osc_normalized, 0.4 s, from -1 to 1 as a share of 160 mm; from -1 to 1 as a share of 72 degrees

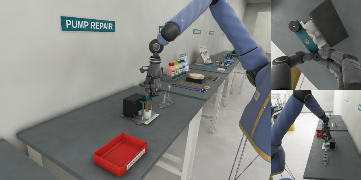R 696 -13 950, 0 0 -100, 49 -87 0, 12, tips 0 -18 157, 15 16 160, -15 16 160. Camera 622 958 1289, 17 -94 -31, -98 -19 4

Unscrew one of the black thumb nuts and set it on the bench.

[-0.004, -0.007, 0.004, 0.000, 0.001, 0.237, 1.00, 0.000, 0.000, 0.000, 0.000, 0.000, 0.000, 0.000, 0.000, 0.000]
